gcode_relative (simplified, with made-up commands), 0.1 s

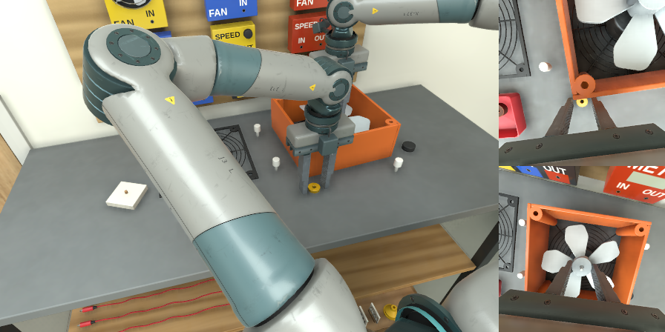R 656 -3 85, 0 0 -100, 5 -100 0, 47. L 492 105 14, 0 0 -100, 5 -100 0, 43. Base. Camera 3 355 546, 74 -15 -66, -24 -97 -5

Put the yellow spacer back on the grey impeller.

T1 G91 G1 X0.0 Y0.0 Z0.0 A0.0 B0.0 C0.0 S63.0
T2 G91 G1 X0.0 Y0.0 Z0.0 A0.0 B0.0 C0.0 S2.7
